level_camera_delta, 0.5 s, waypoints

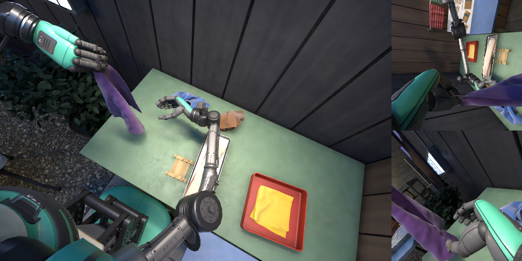R -111 621 384, -95 26 -20, -20 1 98, 46, tips 15 16 124, 21 77 125, 4 78 125, -13 78 121, -28 80 109. L -244 377 368, 53 75 41, -65 5 75, 0, tips 11 -43 125, 18 -51 126, 3 -50 127, -13 -47 121, -27 -49 109. Base. Camera 1560, 5 90 43, 100 -5 0

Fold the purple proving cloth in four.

R490498498500510500490t500504500i500495500m500495500r500494500l500493500 Lt506474489i502515494m501509495r500500500l500500500 B500500500
